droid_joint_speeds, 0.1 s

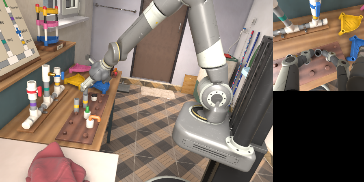R joints -12 21 -12 122 33 4 56, 663 2 99, 57 -2 -82, 1 -100 3, 24, tips 0 -26 176, 30 125 157, 0 21 178, -30 125 157. Torso joints 646. Base. Camera 122 792 544, 29 -86 -42, -91 -38 15

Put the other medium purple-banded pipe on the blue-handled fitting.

[0.00, 0.00, 0.00, 0.00, 0.00, 0.00, 0.00, 0.96, 0.000, 0.014, 0.000, 0.000, 0.000, 0.000, 0.000, -0.017, 0.000, 0.000, 0.000, 0.000, 0.000, 0.000, 0.000, 0.00]
